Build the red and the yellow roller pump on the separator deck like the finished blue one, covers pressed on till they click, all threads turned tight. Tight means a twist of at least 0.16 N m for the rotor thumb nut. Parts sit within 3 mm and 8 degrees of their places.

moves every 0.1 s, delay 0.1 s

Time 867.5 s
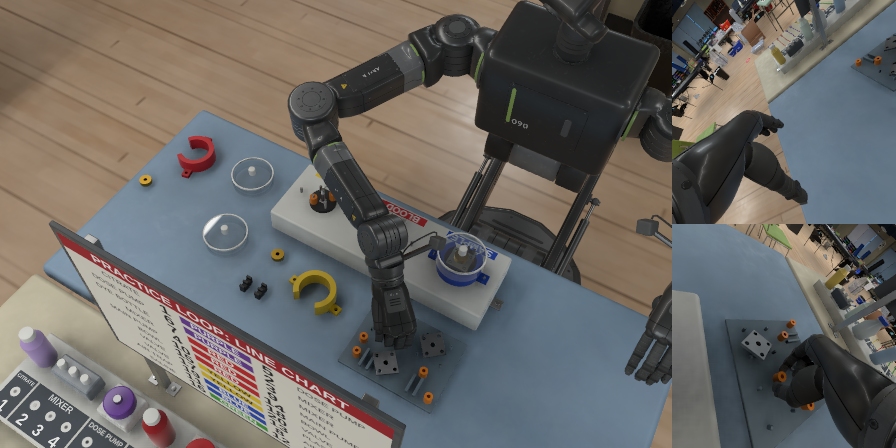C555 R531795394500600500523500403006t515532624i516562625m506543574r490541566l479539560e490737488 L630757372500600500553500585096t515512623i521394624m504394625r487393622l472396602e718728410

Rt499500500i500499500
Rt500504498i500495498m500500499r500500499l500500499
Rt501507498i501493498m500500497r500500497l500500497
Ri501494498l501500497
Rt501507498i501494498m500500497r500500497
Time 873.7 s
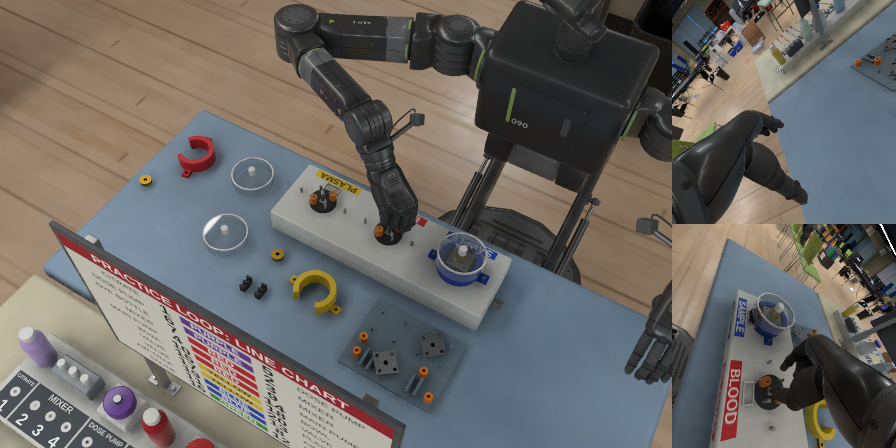C555 R532772445500600500552500415013t515527624i515567626m507544569r490541562l479540557e481727535 L630757372500600500553500585096t515512623i521394624m504394625r487393622l472396602e718728410

R482510448500486499500m500500502l500500502e500504451
R481521445500485500500m499500502r500500502e503510448
R481523446499486500500m499500502e507514448
R481523447499486500500m500500502r500500502l500499501
R481523448499486500500m500500502r500499501
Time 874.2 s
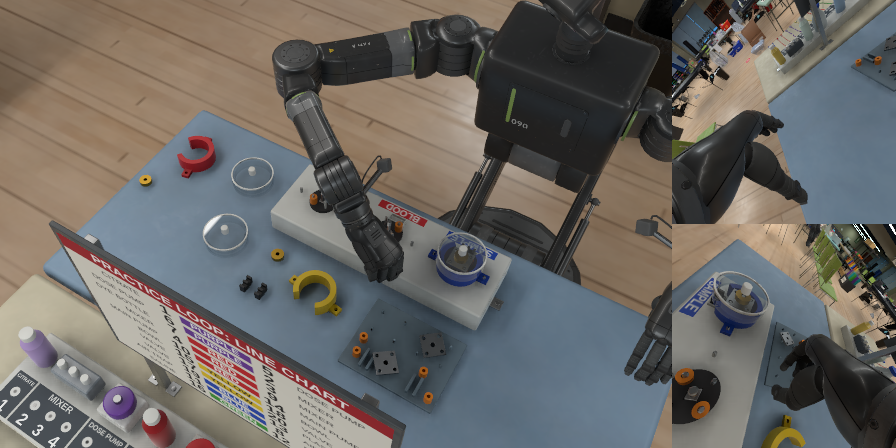C555 R522778418501600500572500430013t515527624i515567626m506543572r490541565l478540559e482730510 L630757372500600500553500585096t515512623i521394624m504394625r487393622l472396602e718728410

R483522452499487501500r500499501
R484519457499488501500
R488516468499491501500
R492514480499494501500
R496508492
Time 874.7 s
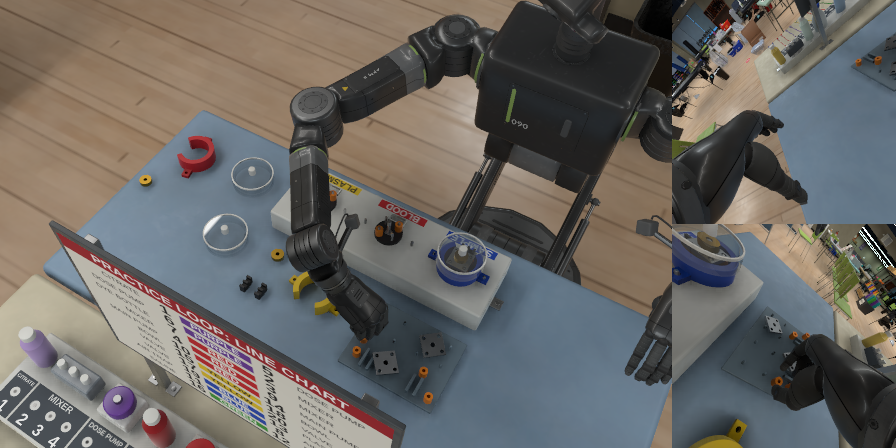C555 R515789396501600500584500446013t515527624i515567626m506543574r490540566l478539560e492738484 L630757372500600500553500585096t515512623i521394624m504394625r487393622l472396602e718728410

hold
R499499501
hold
hold
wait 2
R501504501
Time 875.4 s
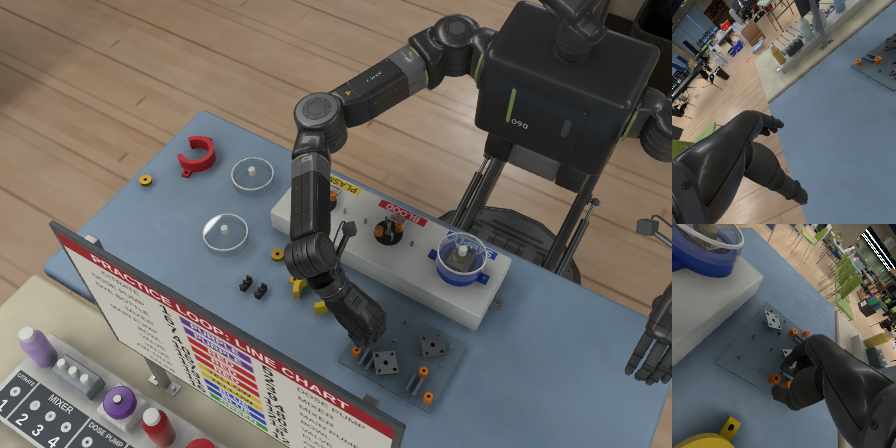C555 R514790395500600500585500447013t515527624i515567626m506543574r490540566l478539560e494739482 L630757372500600500553500585096t515512623i521394624m504394625r487393622l472396602e718728410

R501510500e502502497
R501513500
R500509500
R501505501
hold
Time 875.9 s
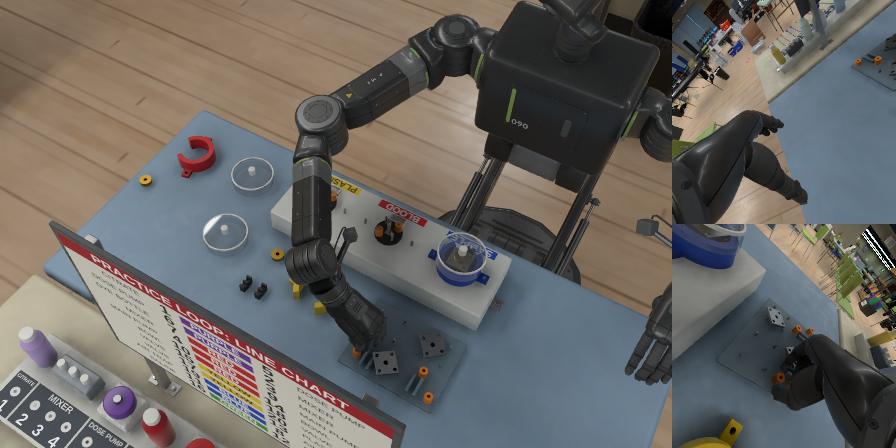C555 R514795394500600500585500447013t515527624i515567626m506543574r490540566l478539560e495740481 L630757372500600500553500585096t515512623i521394624m504394625r487393622l472396602e718728410

hold
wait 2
Rt500502500i500496500
Rt500505500i500493500
hold
Rt500504500i501493499
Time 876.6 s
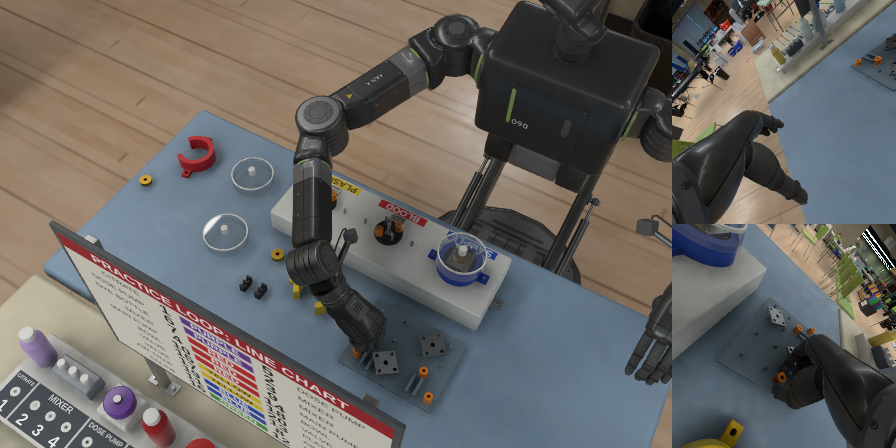C555 R515795394500600500585500447008t515530624i515563626m506543574r490540566l478539560e495740481 L630757372500600500553500585096t515512623i521394624m504394625r487393622l472396602e718728410

Rt500504500i501493500
Rt500502500i501495500
Rt500504499i500496499
Rt501507498i501493497m500500497r500500497l501500497
hold
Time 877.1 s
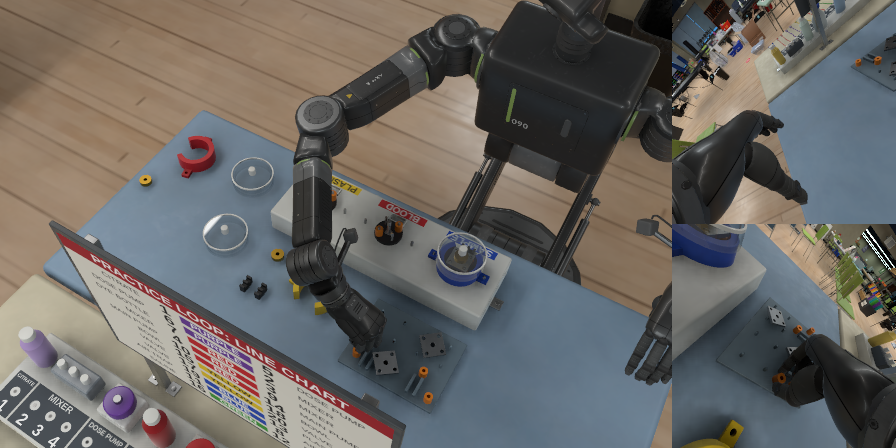C555 R515795394500600500585500447004t515532625i516558626m506543574r490540566l478539559e495740481 L630757372500600500553500585096t515512623i521394624m504394625r487393622l472396602e718728410

Rt501510497i502491497m500500497r500500497
Rm500500497r500500497l501501497
Rt500509498m500500497
Rt500508498m500500497r500500497
Rm500500497r500501497l500500498
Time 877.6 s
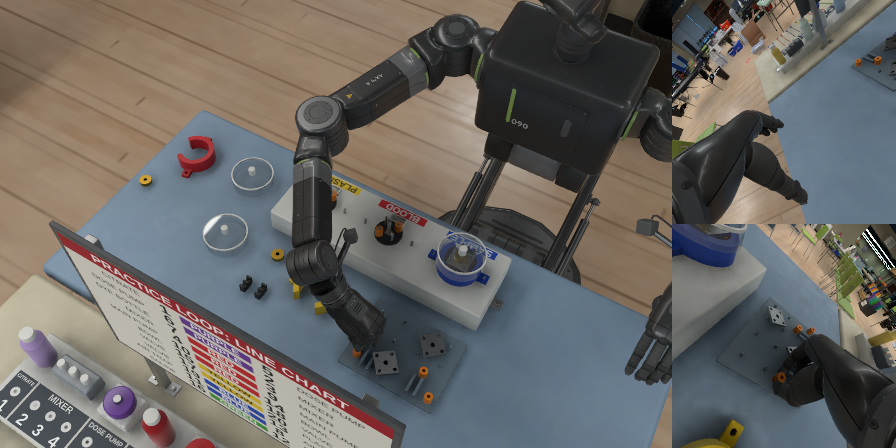C555 R515795394500600500585500447003t515533624i517558626m506544569r491540561l479540555e495740481 L630757372500600500553500585096t515512623i521394624m504394625r487393622l472396602e718728410

R500494504500499500500
R502484509500497500500m500500497r499501498l500501498
R506476520500491500500
R510472534500484500500
R514472547500478499500e485489524
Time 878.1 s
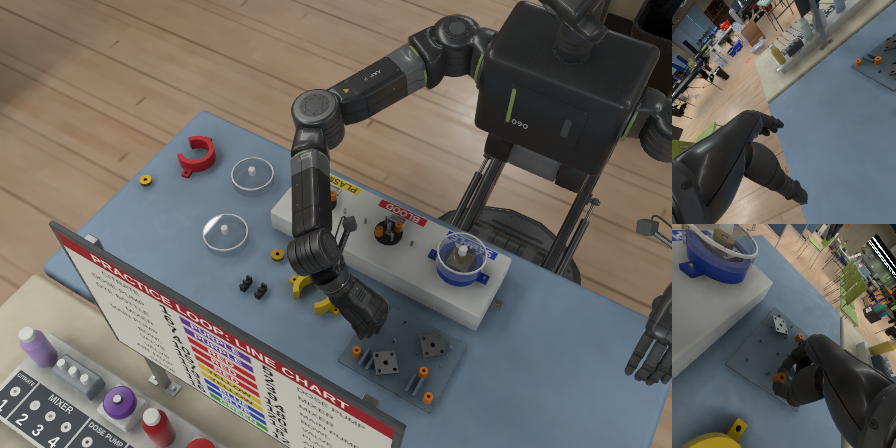C555 R516789400499600500589500455003t515533624i517558626m506544565r490541558l479541552e493738483 L630757372500600500553500585096t515512623i521394624m504394625r487393622l472396602e718728410

R516470553500475499500e485487526
R517471557501474500500e487488526
R517473558501473500500e490491525
R517478557501473499500e492493523
R516482553501475499500e493495521
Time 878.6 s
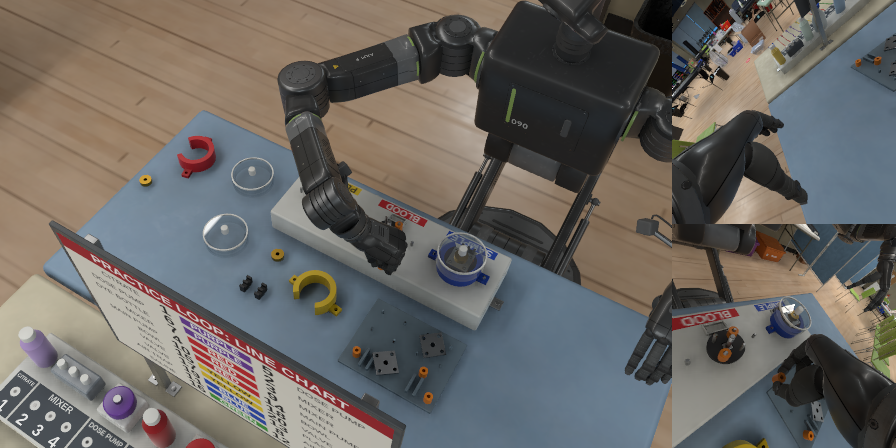C555 R525775427499600499600501498003t515533624i517558626m506544565r490541558l479541552e485733497 L630757372500600500553500585096t515512623i521394624m504394625r487393622l472396602e718728410

R513490544501479500500e495498516
R509500530501485500500e497501511
R505505517501492499500
hold
Rt502509498m500501500r500501500
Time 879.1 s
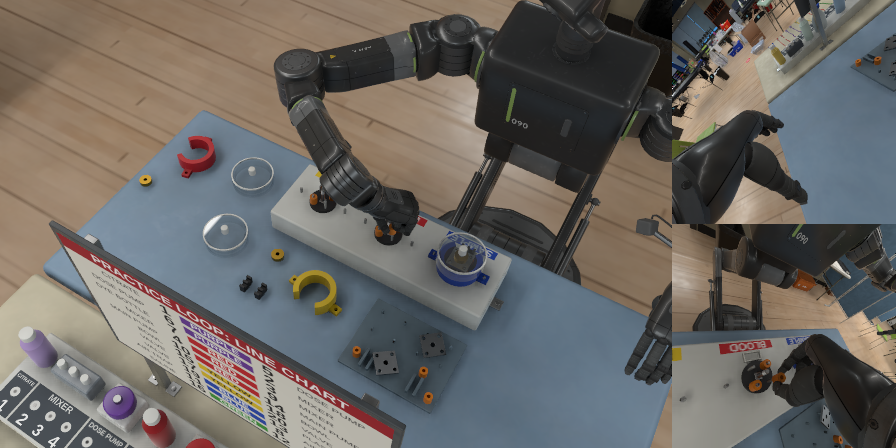C555 R530773443500600500597500525003t515533624i517558626m506544565r490541558l479541552e483732505 L630757372500600500553500585096t515512623i521394624m504394625r487393622l472396602e718728410

hold
R501499501
hold
hold
hold
R500501501
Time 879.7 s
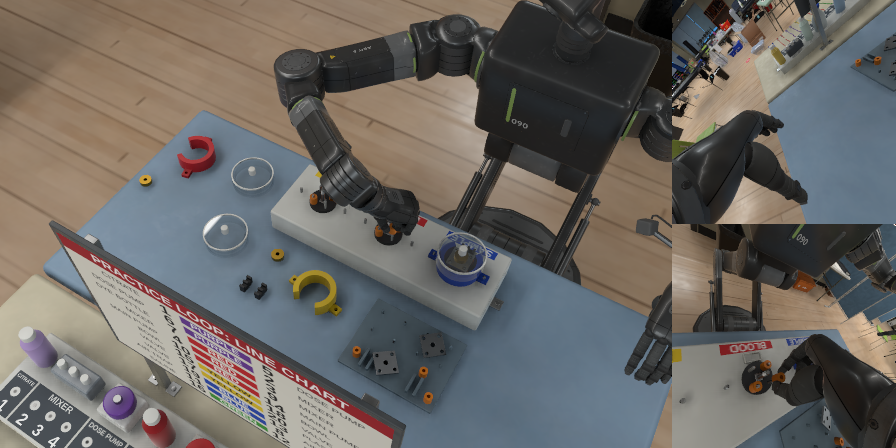C555 R530773443500600500597500525004t517533625i517558626m506545565r490542558l479541552e483732505 L630757372500600500553500585096t515512623i521394624m504394625r487393622l472396602e718728410

R501503501
R501505501
R501505501
R500505501
R500505501
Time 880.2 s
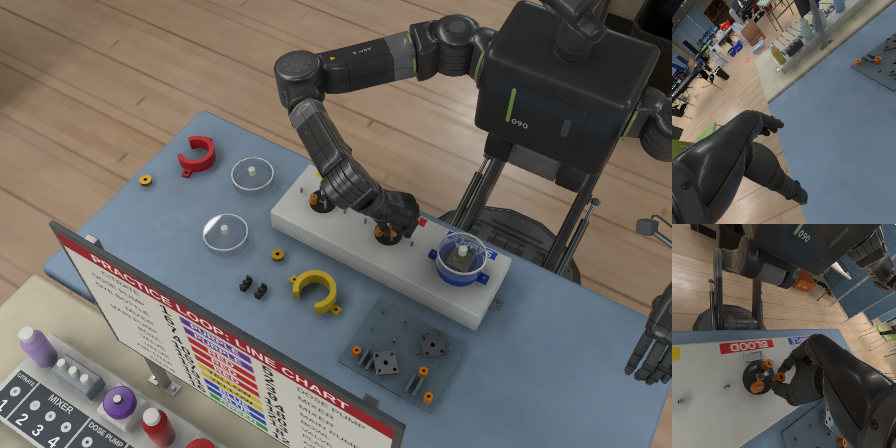C555 R530775443500600500597500525004t517533625i517558626m506545565r490542558l479541552e483733505 L630757372500600500553500585096t515512623i521394624m504394625r487393622l472396602e718728410

R500505501
R500505501
R500505502
R500505502
R500505501
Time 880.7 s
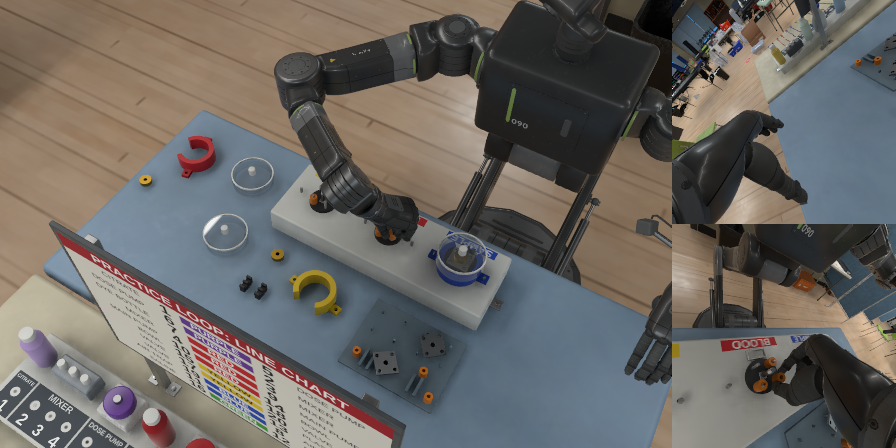C555 R530778443500600500597500525004t516533625i517558626m506545565r490542558l479541552e483734506 L630757372500600500553500585096t515512623i521394624m504394625r487393622l472396602e718728410

R500505501
R500504501
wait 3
R500499501t500504499i500496499
Rt500499500i500499500
R500498501i500501500
Rt500498500i500501500
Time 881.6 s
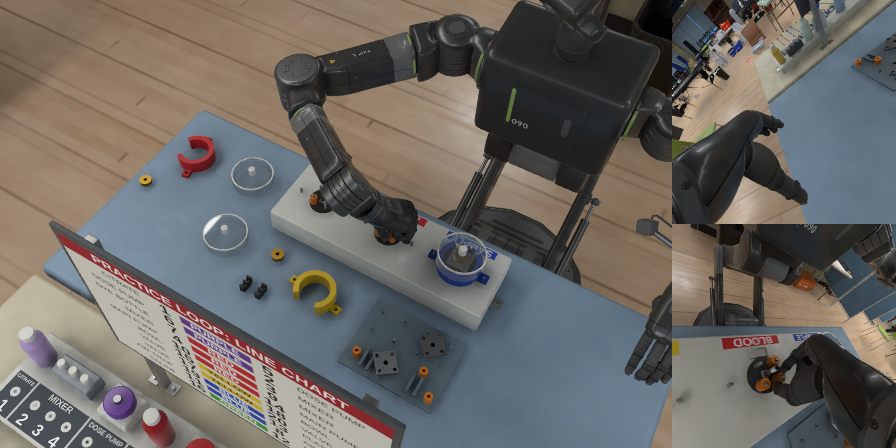C555 R530780443500600500597500525005t516532625i516559626m506545565r490542558l479541552e483735506 L630757372500600500553500585096t515512623i521394624m504394625r487393622l472396602e718728410

Rt500498500i500502500
R500497500t500497500i500503500
R501490496500501500500t499495500i499507500m500499503r500500502l500499502
R503485489500504500500t499497500m500499505l500499504
R505489472500510500500i499504499m500501504r500499506l500499503
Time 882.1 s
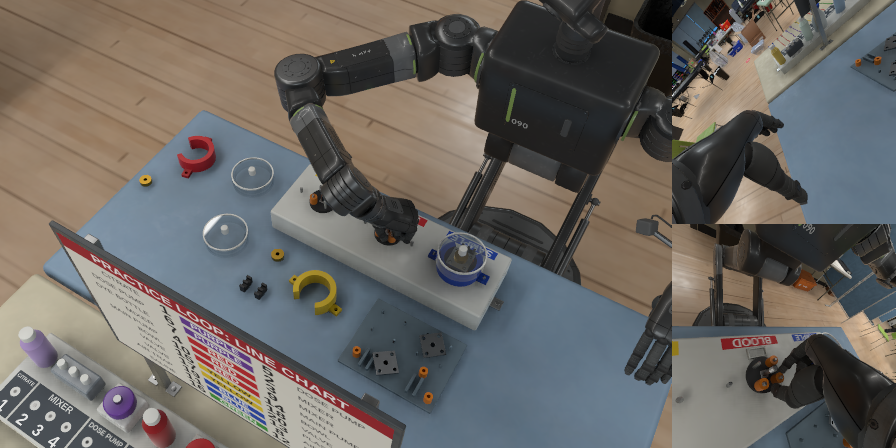C555 R530779443500600500597500524011t516528625i516563626m506544565r490542558l479541553e483735505 L630757372500600500553500585096t515512623i521394624m504394625r487393622l472396602e718728410

R508498455500516500500m500501504e509497470
R510503443500520500500m500500502r500499505l500500502e513498463
R511505439499522501500m500500502r500500502e516500461
R511508439499522501500m500500502r500500502e519503462
R511512440499522500500l500500502e521504462
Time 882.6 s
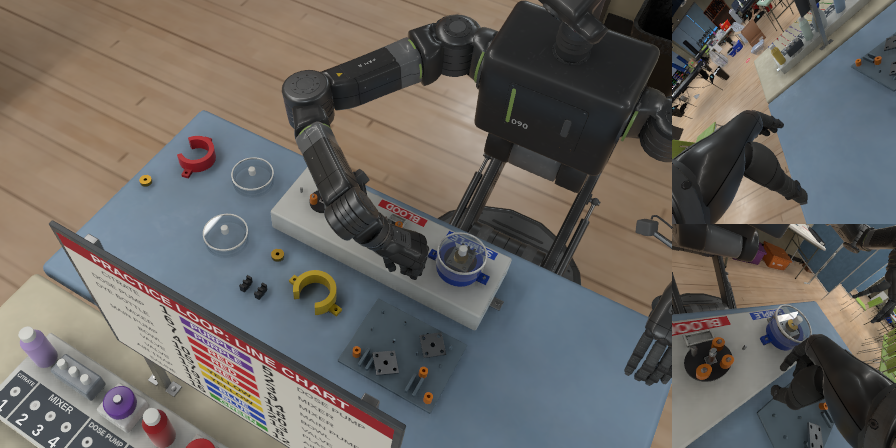C555 R534777419500600501600500496014t515526625i515567625m506544571r490541565l478540557e489734490 L630757372500600500553500585096t515512623i521394624m504394625r487393622l472396602e718728410

R511515440499522500500m500500502e524505463
R511517440499522500500e527505463
R510516444499520501500m500499501l501500501
R508515451499518501500m500499501
R506513464498513501500l501499501
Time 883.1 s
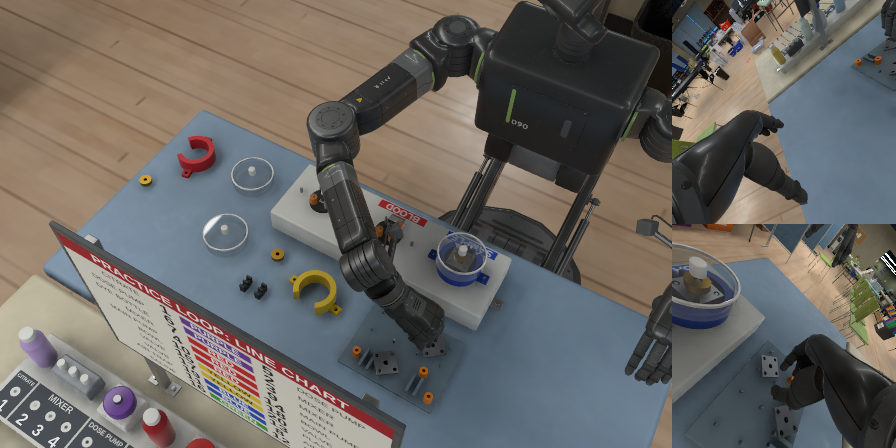C555 R540785388500600501592500460014t515526625i515567625m507544573r490541566l478540559e502736470 L630757372500600500553500585096t515512623i521394624m504394625r487393622l472396602e718728410

R504511477498509500500
R501507489
R500502497
hold
hold
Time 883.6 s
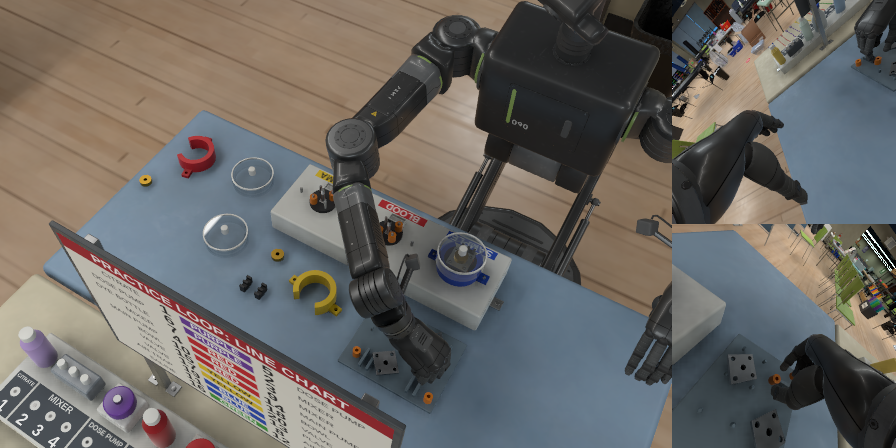C555 R542790377500600500585500448014t515526625i515567625m507543574r490541566l479539560e509738463 L630757372500600500553500585096t515512623i521394624m504394625r487393622l472396602e718728410

hold
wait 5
R499498502
hold
hold
R500499501
